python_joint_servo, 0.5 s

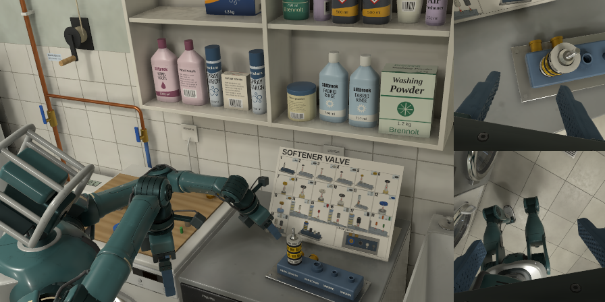R joints 152 43 -110 111 -41 98 -116, 311 -165 345, 0 0 -100, 0 -100 0, 110. L joints 89 26 -77 80 -122 93 71, 624 158 171, 47 18 -86, 36 -93 0, 68. Torso joints 363. Base. Camera 322 -1096 1092, 14 88 -45, 98 -20 -9
right.servo_j([2.647, 0.743, -1.917, 1.941, -0.713, 1.707, -2.024])
right.gripper.move(0.110)
left.servo_j([1.560, 0.449, -1.350, 1.398, -2.127, 1.626, 1.239])
left.gripper.move(0.068)
torso.move(0.363)
base.move(0.000, 0.000, 0.000)

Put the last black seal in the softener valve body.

right.servo_j([2.646, 0.744, -1.918, 1.945, -0.715, 1.704, -2.023])
left.servo_j([1.491, 0.850, -1.323, 1.877, -2.052, 1.646, 1.295])
torso.move(0.364)
